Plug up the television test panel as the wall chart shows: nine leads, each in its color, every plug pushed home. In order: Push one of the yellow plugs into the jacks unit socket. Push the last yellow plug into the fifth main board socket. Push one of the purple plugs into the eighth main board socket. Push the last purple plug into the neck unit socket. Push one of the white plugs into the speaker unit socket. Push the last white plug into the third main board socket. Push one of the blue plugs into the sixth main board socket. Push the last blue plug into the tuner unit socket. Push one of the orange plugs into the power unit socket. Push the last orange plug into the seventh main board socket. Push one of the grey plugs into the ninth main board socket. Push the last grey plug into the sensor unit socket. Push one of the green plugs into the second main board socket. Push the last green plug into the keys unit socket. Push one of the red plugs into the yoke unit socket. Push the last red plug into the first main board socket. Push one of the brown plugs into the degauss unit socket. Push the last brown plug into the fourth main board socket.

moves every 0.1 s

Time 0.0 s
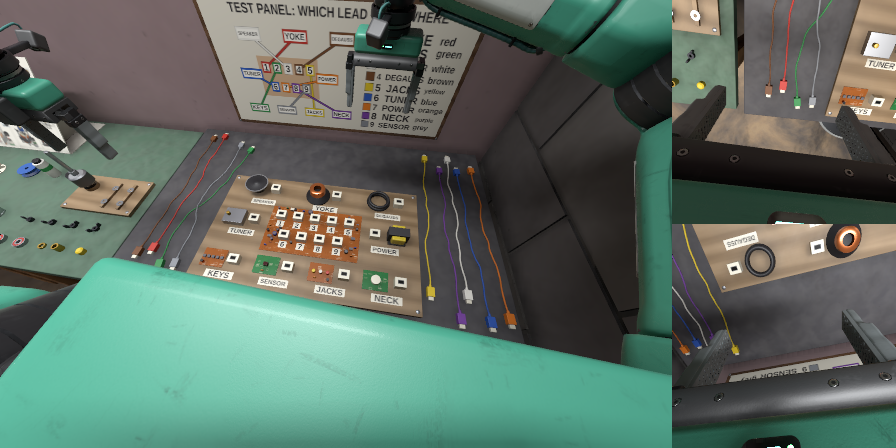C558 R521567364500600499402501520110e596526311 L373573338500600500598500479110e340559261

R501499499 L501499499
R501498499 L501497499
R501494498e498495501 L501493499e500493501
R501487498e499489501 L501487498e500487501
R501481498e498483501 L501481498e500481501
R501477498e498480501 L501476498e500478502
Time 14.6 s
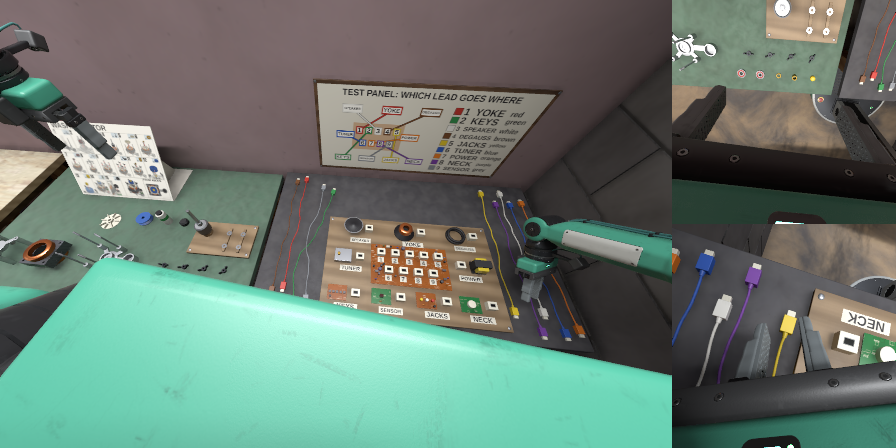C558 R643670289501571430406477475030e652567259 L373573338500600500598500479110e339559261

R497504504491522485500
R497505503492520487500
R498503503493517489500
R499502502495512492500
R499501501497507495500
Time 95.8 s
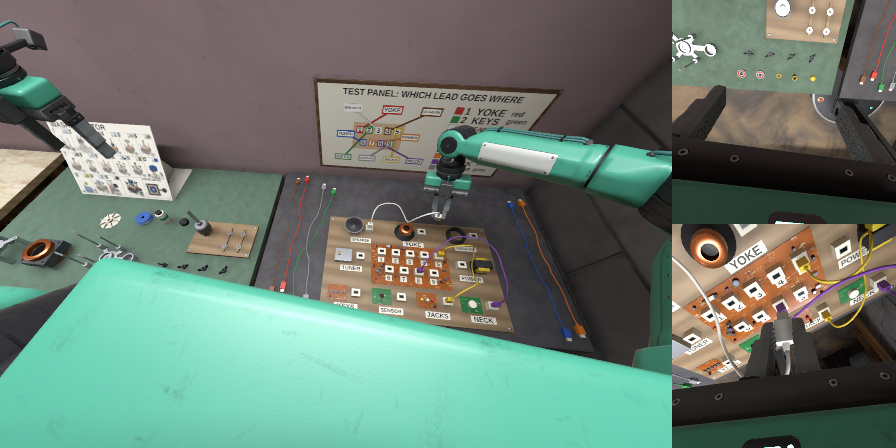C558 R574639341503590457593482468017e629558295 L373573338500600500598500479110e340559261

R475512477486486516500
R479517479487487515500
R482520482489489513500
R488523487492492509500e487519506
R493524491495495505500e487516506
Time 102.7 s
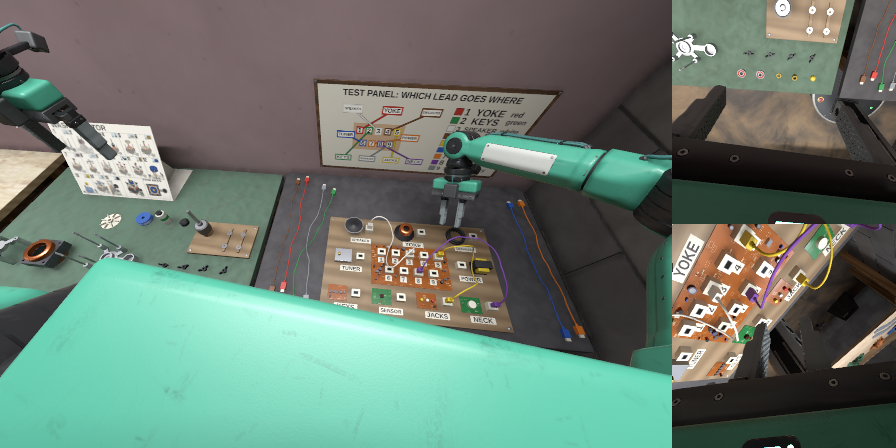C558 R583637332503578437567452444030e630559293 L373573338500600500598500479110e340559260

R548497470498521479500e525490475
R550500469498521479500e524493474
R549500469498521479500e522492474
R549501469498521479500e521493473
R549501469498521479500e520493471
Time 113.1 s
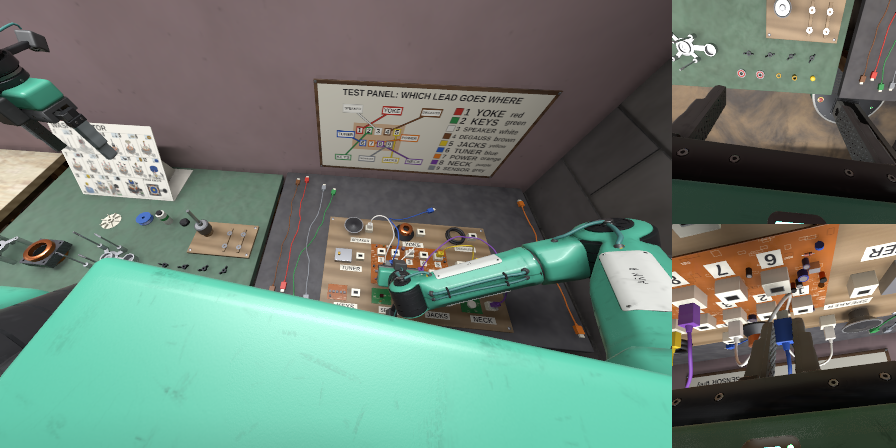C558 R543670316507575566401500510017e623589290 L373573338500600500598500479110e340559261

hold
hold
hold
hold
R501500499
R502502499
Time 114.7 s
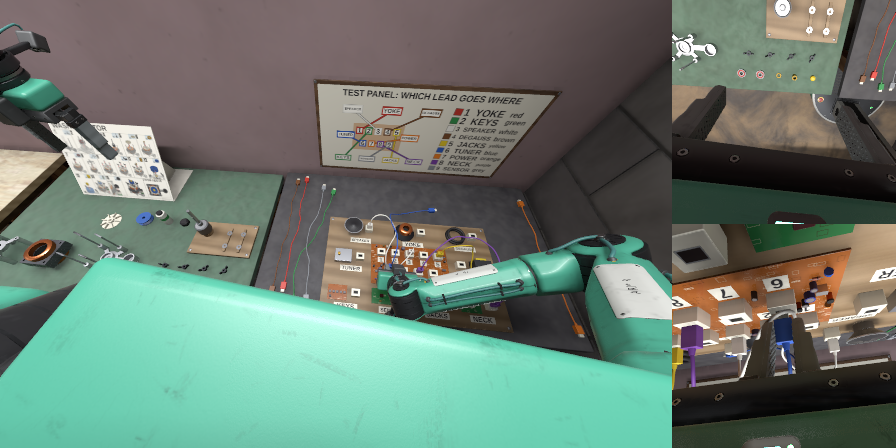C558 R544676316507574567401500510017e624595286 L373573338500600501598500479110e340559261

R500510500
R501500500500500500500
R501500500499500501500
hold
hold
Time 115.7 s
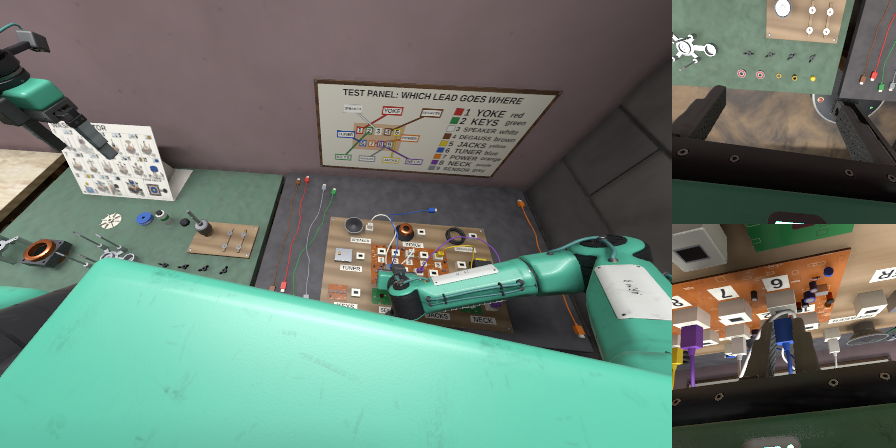C558 R544675315507575566401500510017e625595285 L373573338500600500598500479110e340559261

hold
hold
hold
R500500499
hold
hold
R501500499
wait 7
R502499499
R501498500
hold
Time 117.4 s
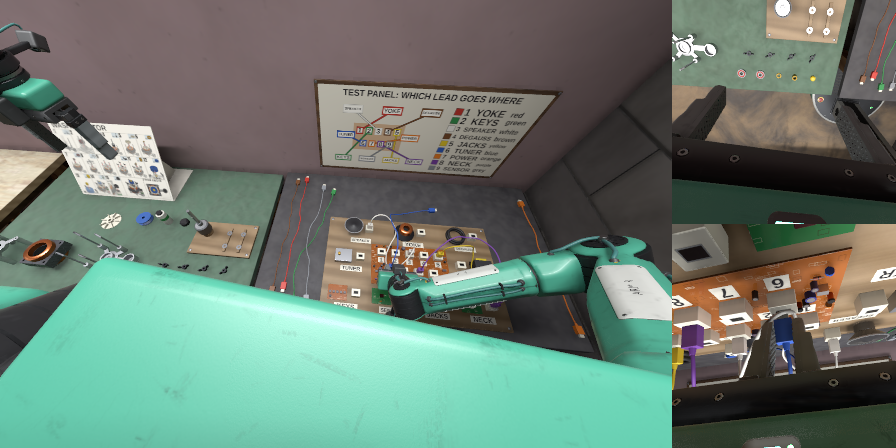C558 R544675316507575566401500510017e625595285 L373573338500600500598500479110e340559261

R500500500
R500502499
R500504499
R500506499
R500509499
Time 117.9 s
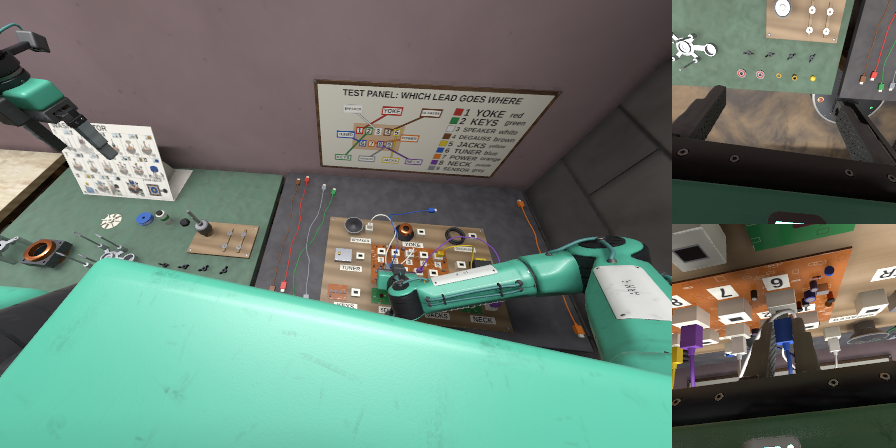C558 R544676316507574567401500511017e624596285 L373573338500600501598500479110e340559261

R500511499
R501500500499500500500
hold
R500500500
hold
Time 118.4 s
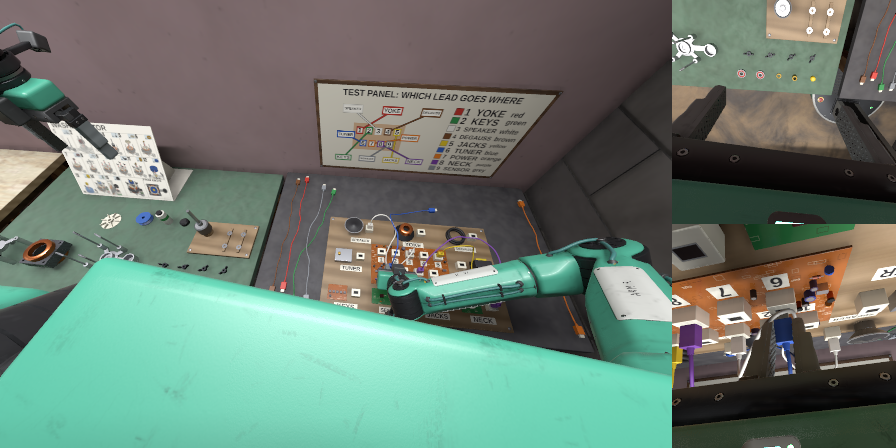C558 R544675316508574567401500511017e625596284 L373573338500600500598500479110e340559261

hold
hold
R500499498499499501500
hold
hold
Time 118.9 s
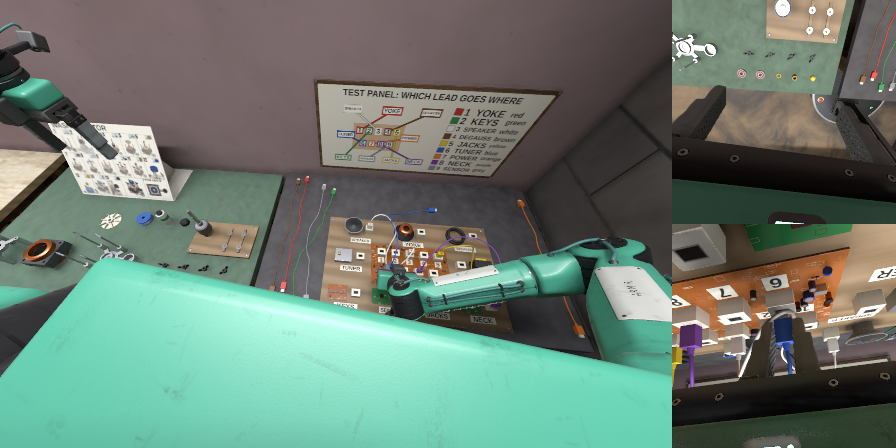C558 R544675316506574567401500510017e625596285 L373573338500600500598500479110e340559261

hold
R501499499
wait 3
R501500499
R500501499
hold
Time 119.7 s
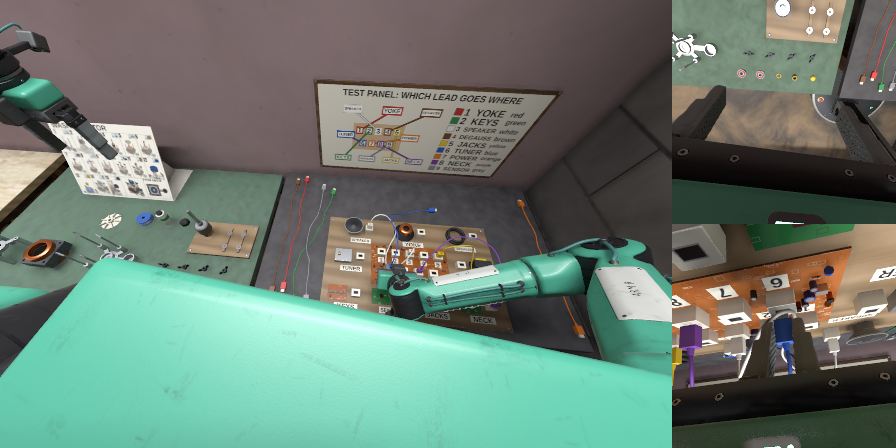C558 R544675316507574567401500510017e625596284 L373573338500600500598500479110e340559261

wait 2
R501500500
R501500500500500500500
R501499500
R501498500
R501497500
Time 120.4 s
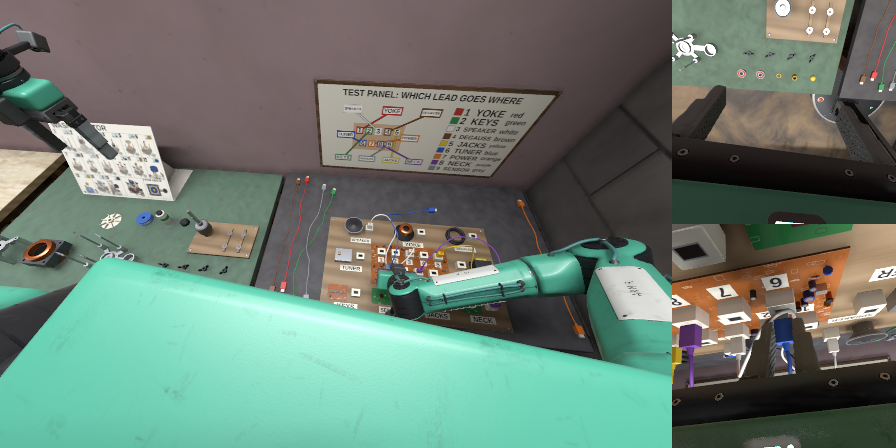C558 R544675316507575566401500510017e625596284 L373573338500600500598500479110e340559261

R501499500
R501502499
R501504499
R500505498
R500507499
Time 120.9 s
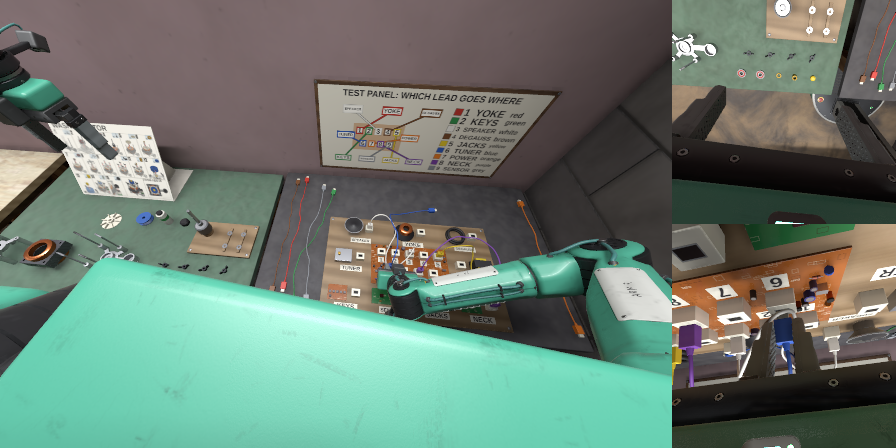C558 R544676317507573568401500510017e625597285 L373573338500600501598500479110e340559261

R500510499e497501502
R500512499
R501500499498500500500
hold
hold
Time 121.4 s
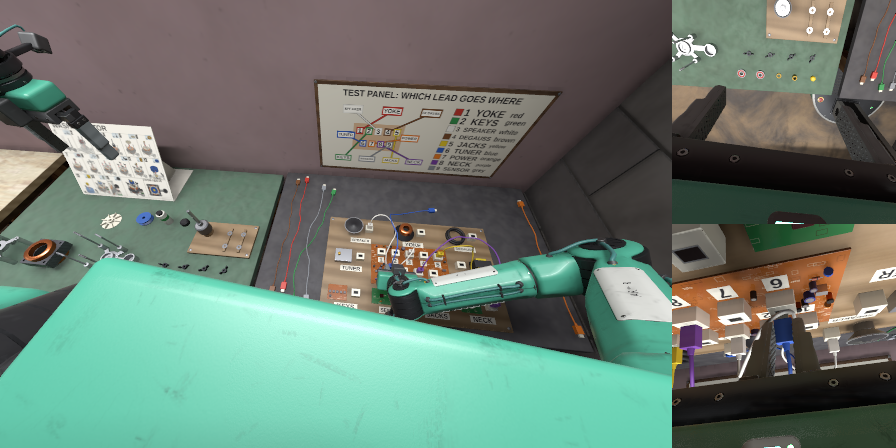C558 R544676316507574567401500510017e625596284 L373574338500600500598500479110e340559261

hold
hold
R501500501
R501500500500500500500
R501499500
hold
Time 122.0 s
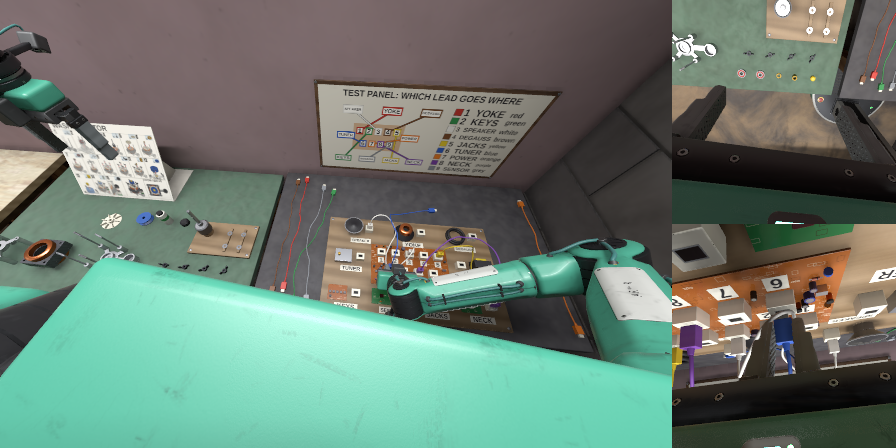C558 R544676316507575566401500510017e625596284 L373574338500600500598500479110e340559261

hold
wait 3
R500500500
R500502500
hold
R501502500
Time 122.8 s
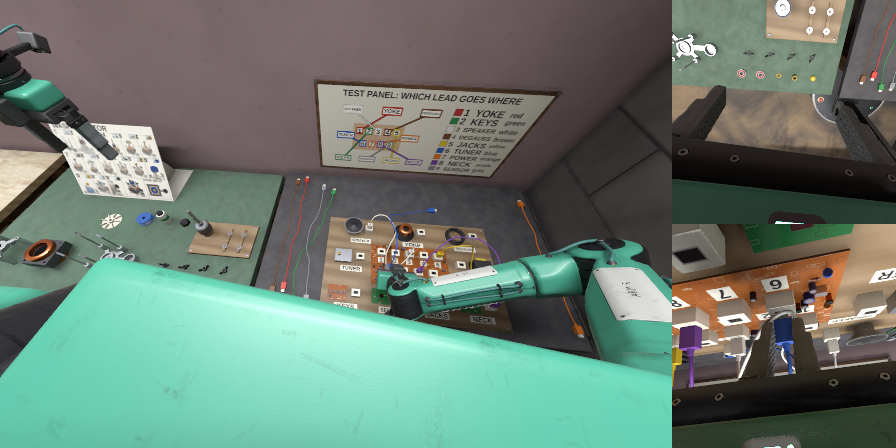C558 R543676316507574566401500510017e625597284 L373574338500600500598500479110e340559261

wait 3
R501502500
hold
R502502501
R501502500
R501502499
hold
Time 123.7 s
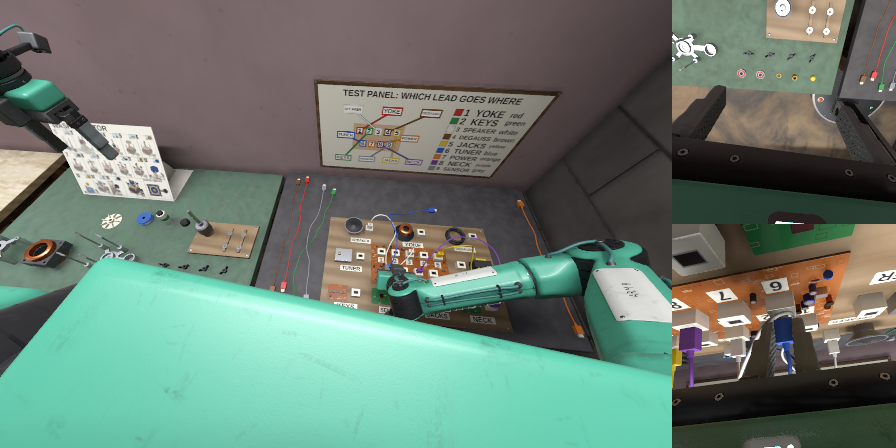C558 R543676316507574567401500510017e625597284 L373574338500600500598500479110e340559261

hold
R501502498
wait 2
R501502499
R500502498
hold
R500502499
R500502500
hold
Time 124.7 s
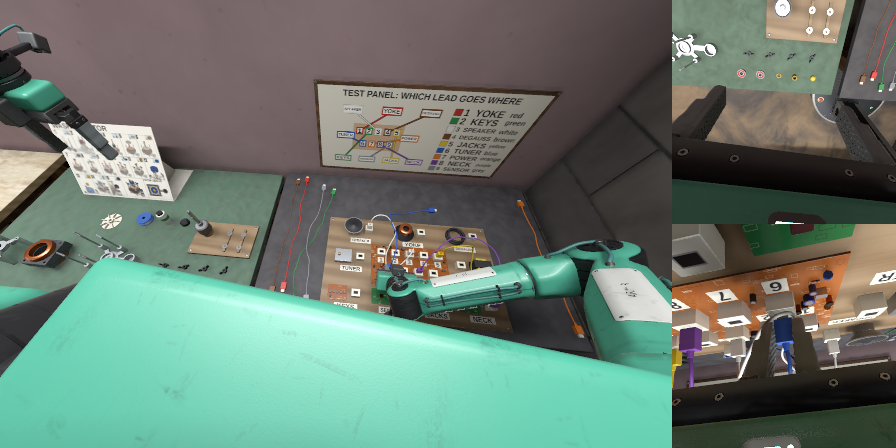C558 R543677316507574567401500510017e624597284 L373574338500600500598500479110e340559261

R501502500
R501502499
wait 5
R501502499500500500500
R502502499
R502502500
R503502500500500500500
hold
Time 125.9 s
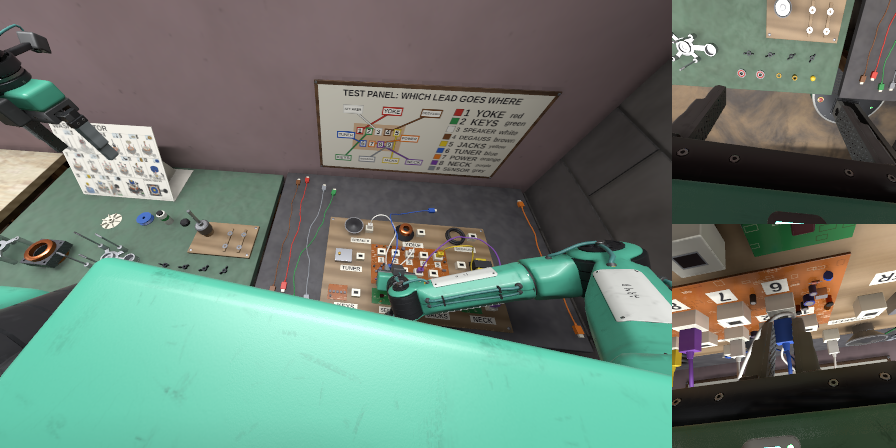C558 R544677316506574567400500510017e625597284 L373574338500600500598500479110e340559261

R504502499
hold
R503502498
R503503498
R502503498
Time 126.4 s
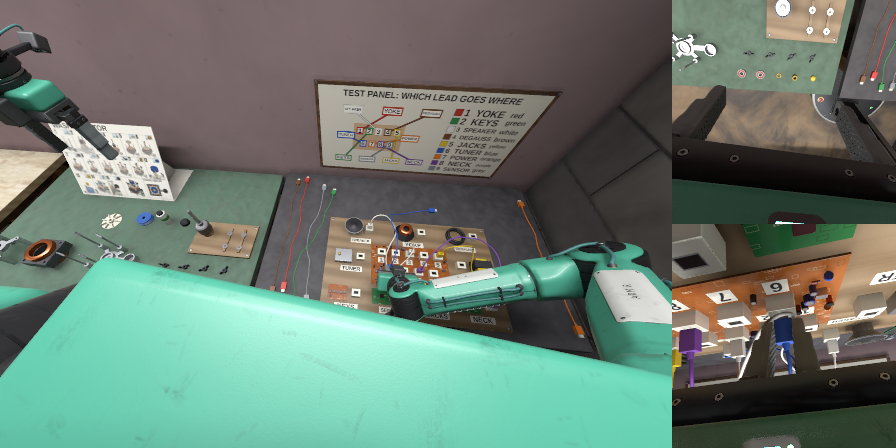C558 R544677316506573568400500510017e625598283 L373574338500600500598500479110e340559261

hold
R501503497
R500503498
hold
R500502498
hold
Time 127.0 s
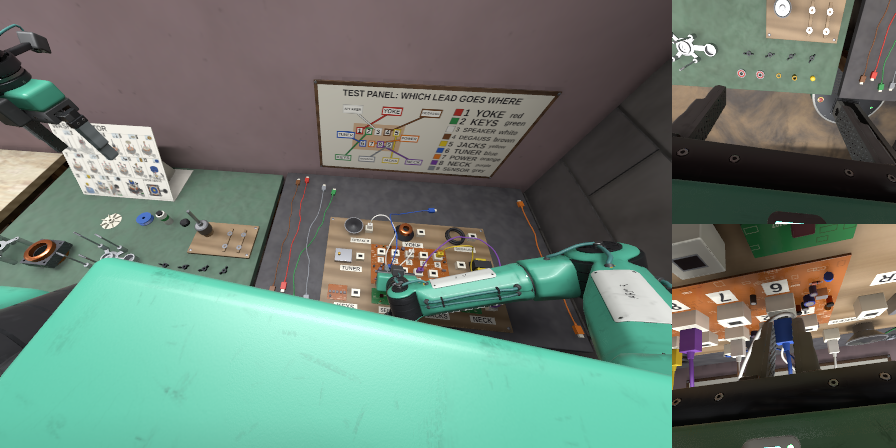C558 R543677316507573568401500510017e624598283 L373574338500600500598500479110e340559261

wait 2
R501502498
hold
R500502499
R499503500
R499502501
R500502500
R501502499
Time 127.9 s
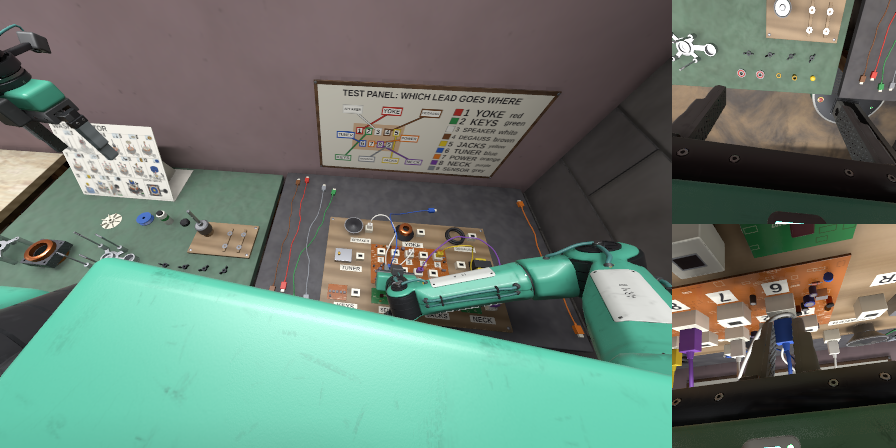C558 R543677316507574567401501510017e624598284 L373574338500600500598500479110e340559261

hold
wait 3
R501502500
R501502502
R502502502
hold
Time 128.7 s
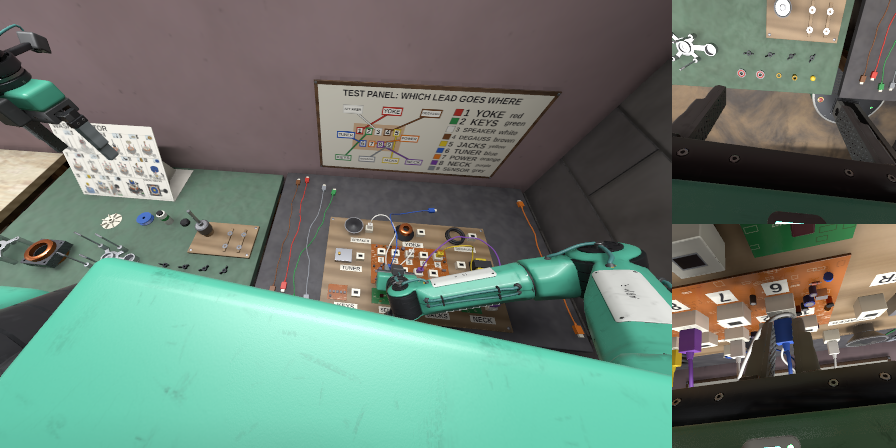C558 R543677316507574567401500510017e625598284 L373574338500600501598500479110e340559261

R503502503
R504502504
hold
R505502503
hold
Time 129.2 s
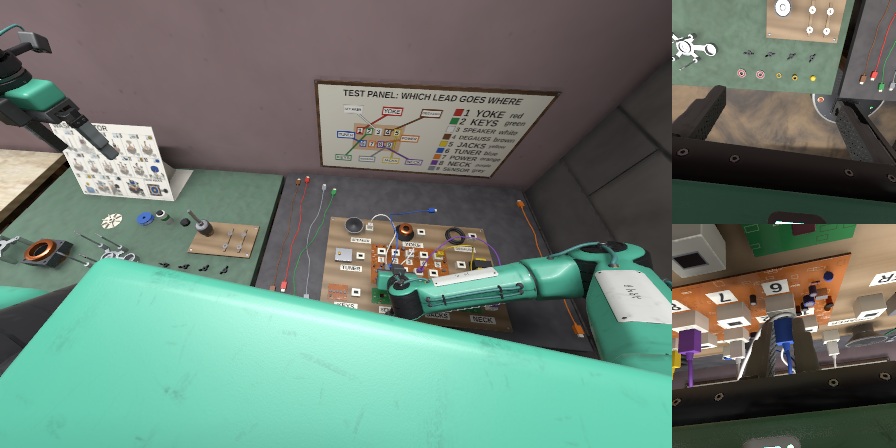C558 R544677316506575566400499509017e626597284 L373574339500600500598500479110e340559262

R505502501
R504502500
R503502499
R502502498
R501503498
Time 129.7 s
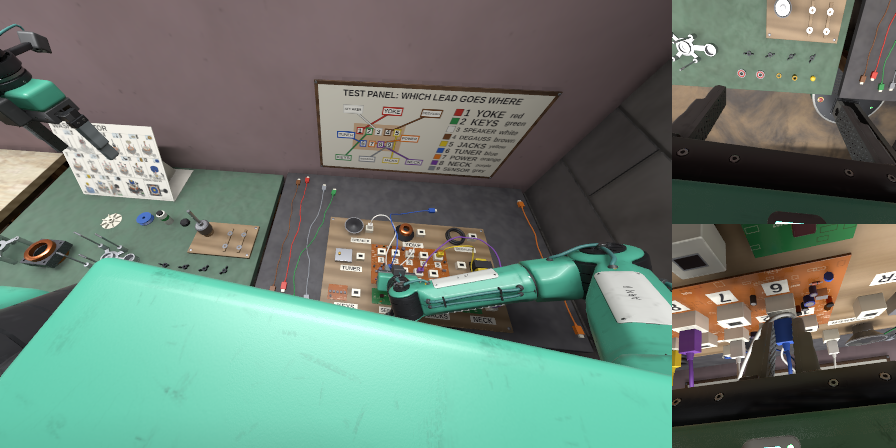C558 R544677316506574567400500510017e625598283 L373574338500600500598500479110e340559261

R500503497
R500502497
hold
hold
R501502496
R501502495
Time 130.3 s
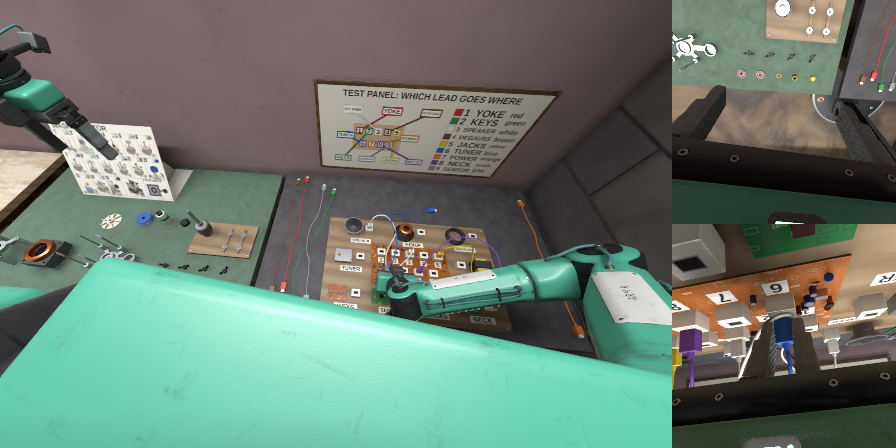C558 R543677315507573568401500510017e625599283 L373574338500600500598500479110e340559261

R500502495
R500503494
R500502492
R499502492
R498503491
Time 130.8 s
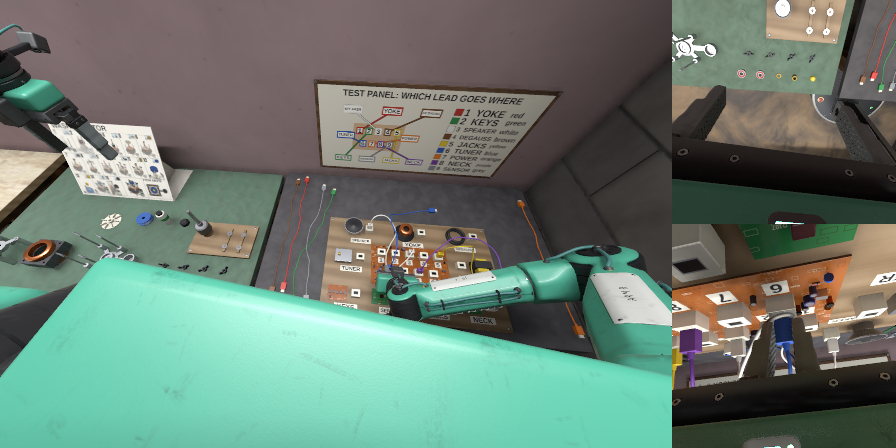C558 R543677315508572569401501511017e624599282 L373574338500600500598500479110e340559260

R498502492
R498500494
R499499496497499501500
R500500497
R500501498
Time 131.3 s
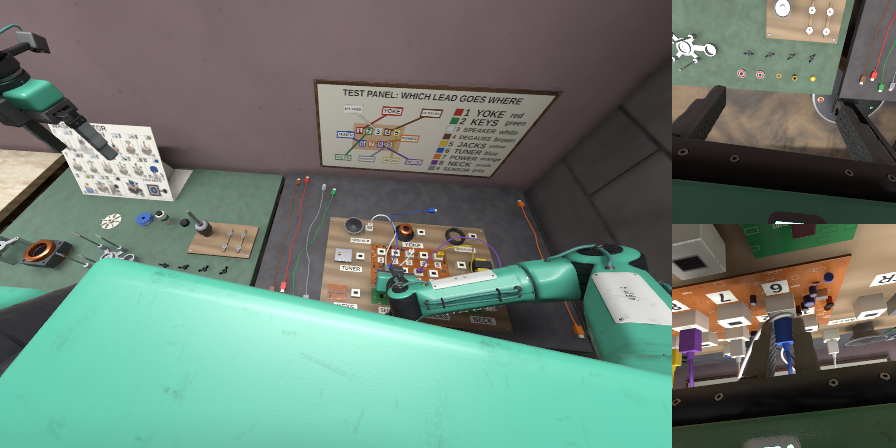C558 R543677315507573568400500510017e625599282 L373574338500600500598500479110e340559260

hold
R500502499
hold
R501502499
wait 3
R500502499
R499502499
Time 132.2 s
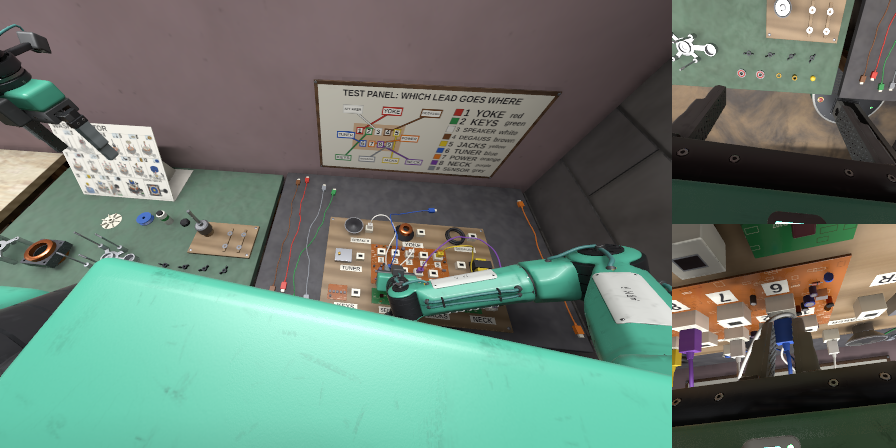C558 R543677316507573567400500510017e625599282 L373574338500600500598500479110e340559261

R498502499
hold
R497502500
R495502500
R495502501
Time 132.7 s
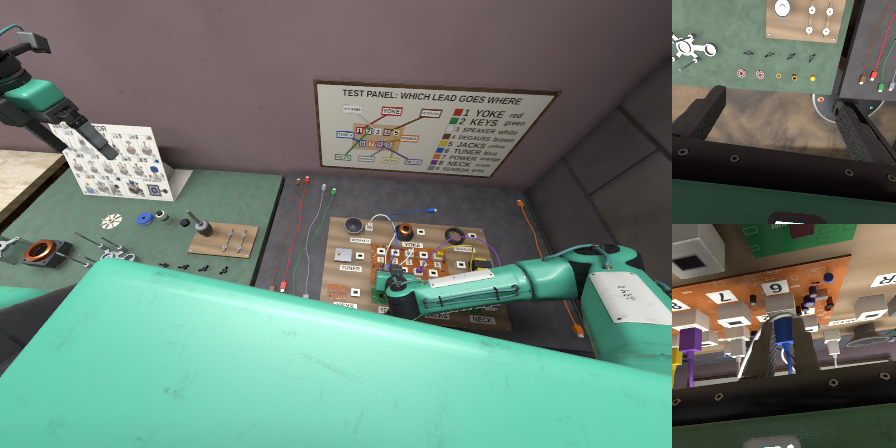C558 R543677316509574567401502511017e624599283 L373574338500600500598500479110e340559261

R494502501
R496501501500498502500
R497499500
R499498499
R501499499500498502500
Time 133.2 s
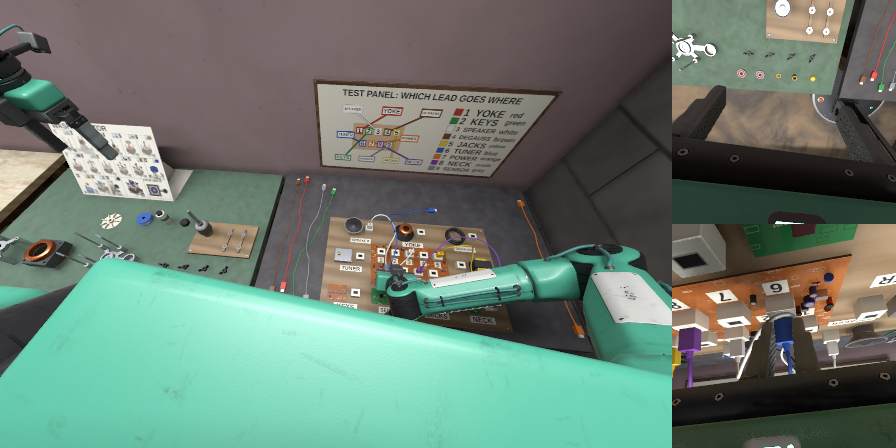C558 R543677316507574567400501509017e624599282 L373574338500600500598500479110e340559261

R502500498
R502501498
R502502499
R501503499
hold
hold
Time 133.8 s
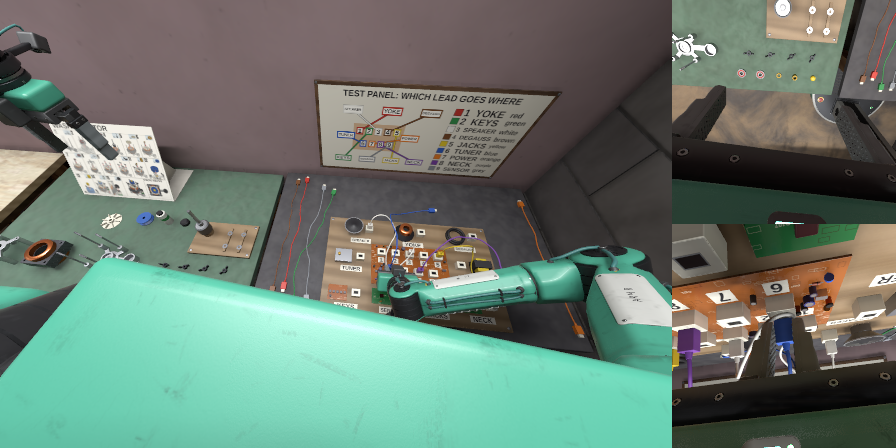C558 R543677316506573568400500508017e626599282 L373574338500600500598500479110e340559261

R502502499
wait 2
R501502500
R501502501
R502502501
R502502502
R502502504
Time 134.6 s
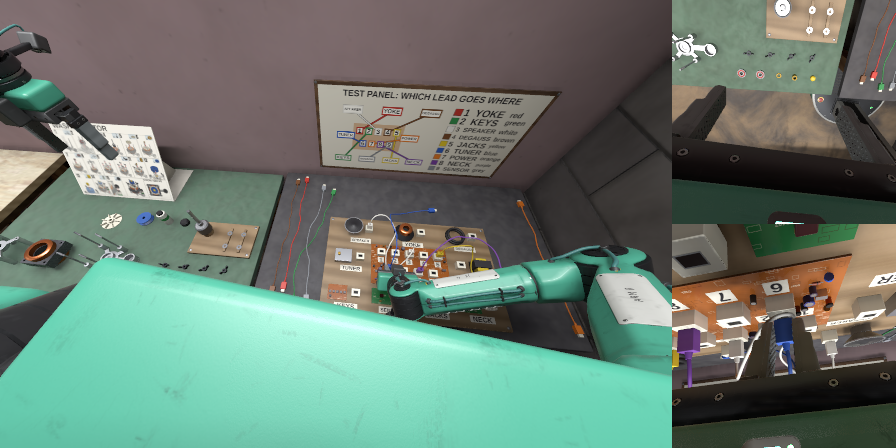C558 R543677316505574567400500508017e626598282 L373574338500600500598500479110e340559261

hold
R503502505
R504502507
hold
R504502506
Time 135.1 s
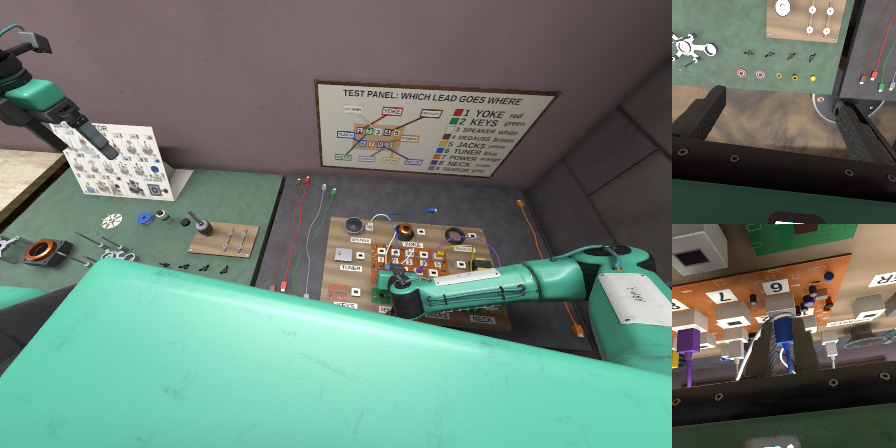C558 R544677317505575566400500508017e627598282 L373574339500600501598500479110e340559262

R503502504502501499500
R503502502
R502502500
R502502499501501500500
R502502498
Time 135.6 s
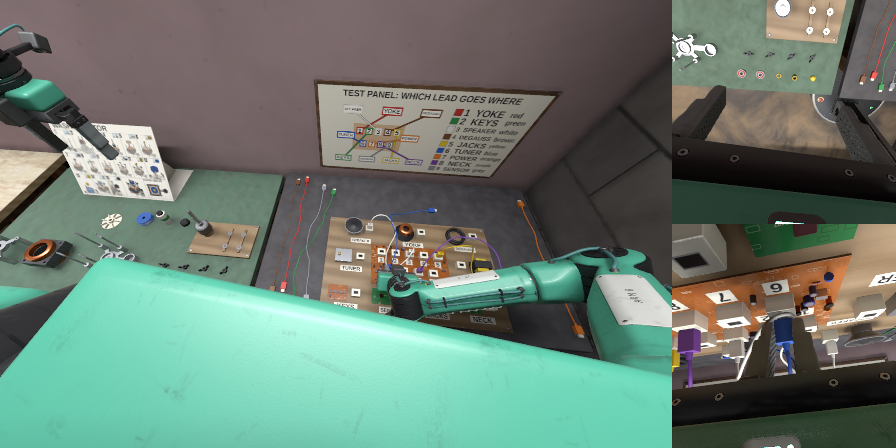C558 R543677316506574567400500509017e626599281 L373574338500600500598500479110e340559261

R502502497
R501502497
hold
hold
R502502497
R503503497
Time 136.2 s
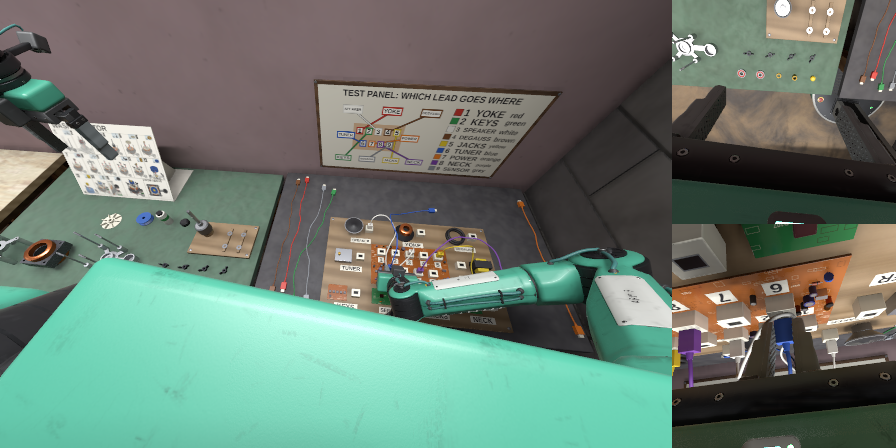C558 R544677316506573568400499509017e626599281 L373574338500600500598500479110e340559261

hold
R504503498
R506503497
R506503497499501499500
R507503496
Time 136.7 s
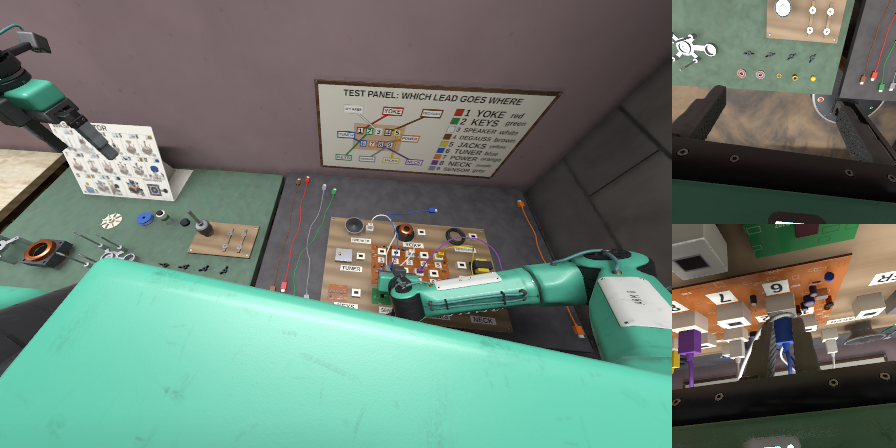C558 R544677316505573568400499509017e627599280 L373574338500600500598500479110e340559261

R508503496
R509503496
R508503497
R506504497
R503504498
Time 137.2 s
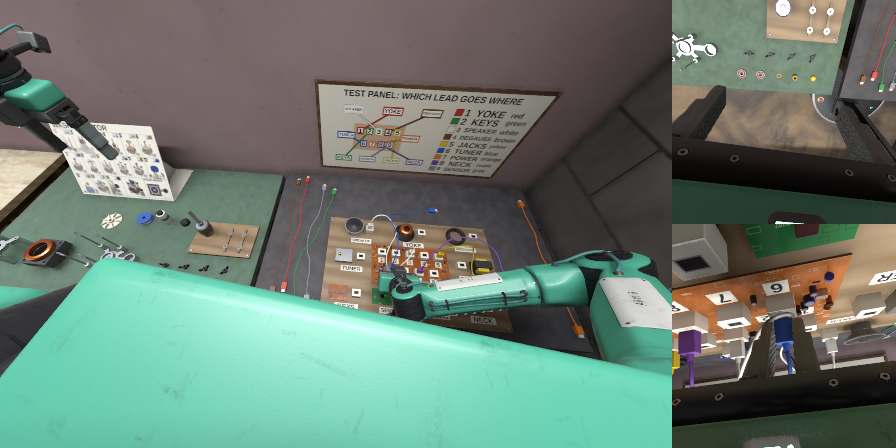C558 R544677316505573568400498508017e628599280 L374574338500600500598500479110e341559261

R502504499498502498500
R500504500
R499503500499502499500
hold
R499503499
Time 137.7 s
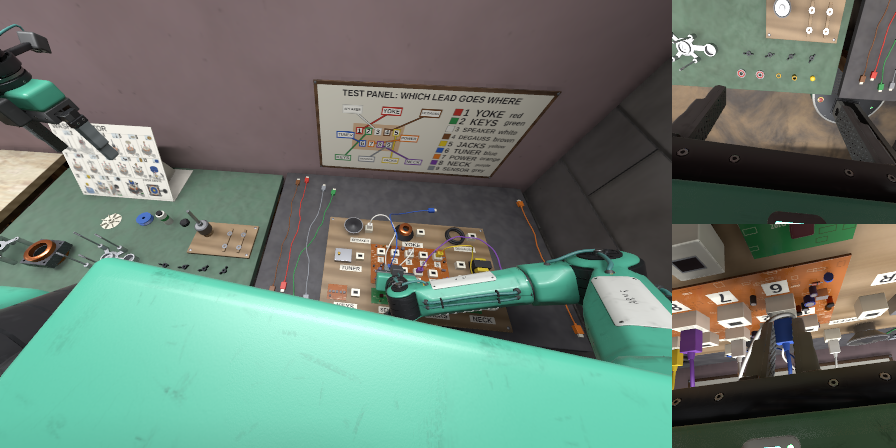C558 R543677316508573568401501511017e625601281 L373574338500600500598500479110e340559261

hold
R500502499
hold
R500502498
R500502497
R500502496
hold
R500502494
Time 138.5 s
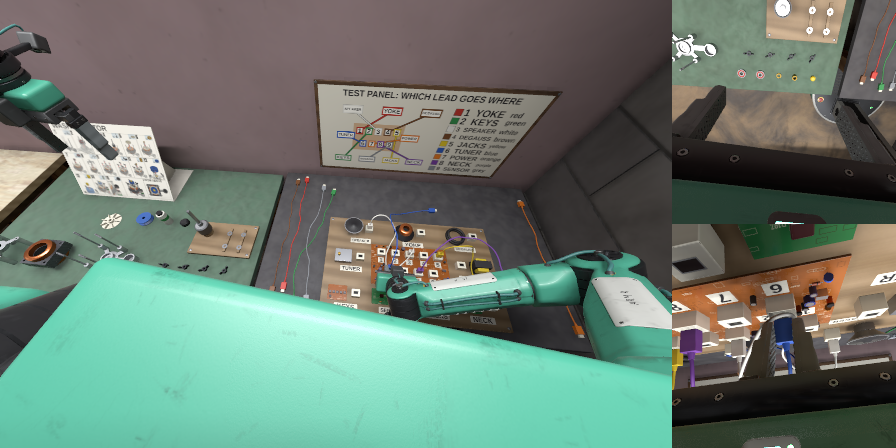C558 R543677315508573568401500511017e625601280 L373574338500600500598500479110e340559261

R500502493
R500502492
R500503491
R499503490
R499503491
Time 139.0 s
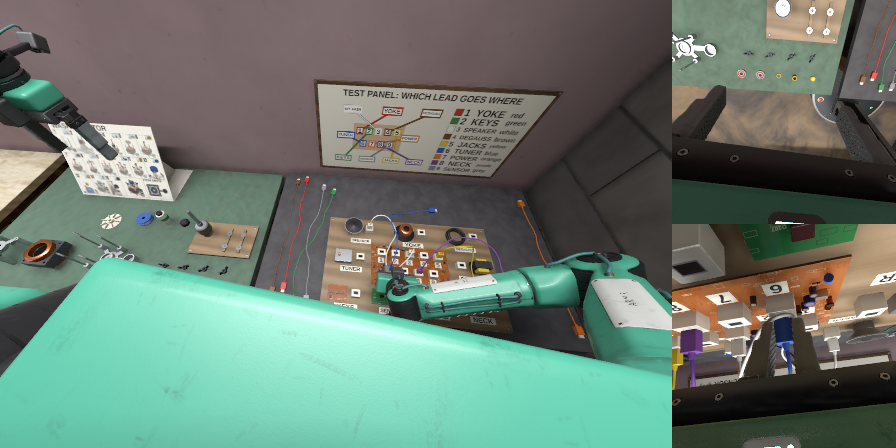C558 R543677315508572569401500511017e625601279 L373574338500600500598500479110e340559260

R500503493496499501500
R500503494
hold
hold
R500503494
R500503494496500500500
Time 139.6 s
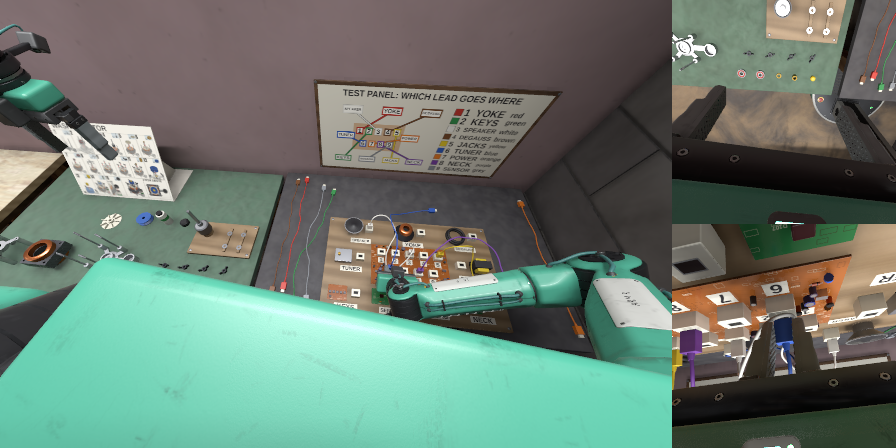C558 R543677315507573568401500510017e626601279 L373574338500600500598500479110e340559260

R500503495495500500500
R500505494
R500506494
R500508494
R500510494
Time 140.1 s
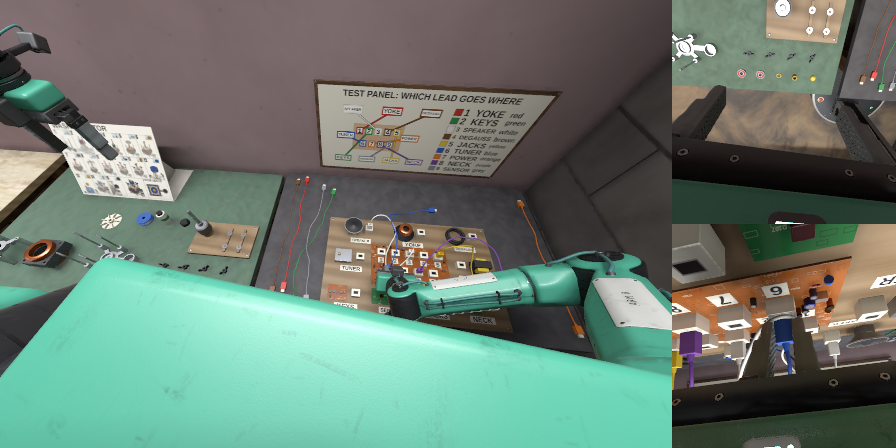C558 R543678316507574567401500511017e625601280 L373574338500600500598500479110e340559261

R500510494
R500511494
R500513494
R501500500500500500500
hold
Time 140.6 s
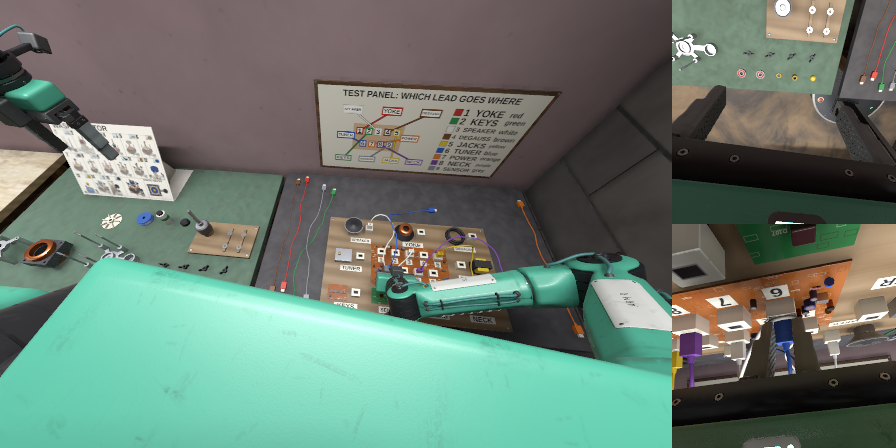C558 R543678316508573568401500511017e625602280 L373574338500600500598500479110e340559261

hold
hold
hold
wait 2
R501499499
hold
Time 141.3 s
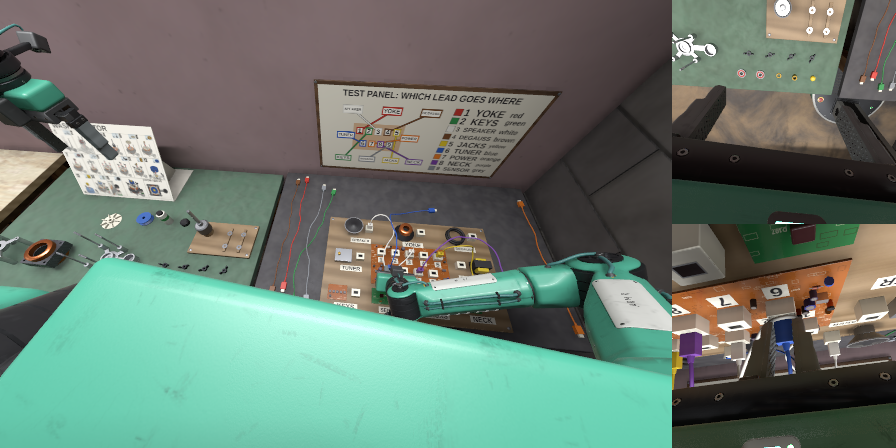C558 R543678316507573567401500511017e626602279 L373574338500600500598500479110e340559261

hold
hold
hold
R500499499501500500513
hold
R501499499
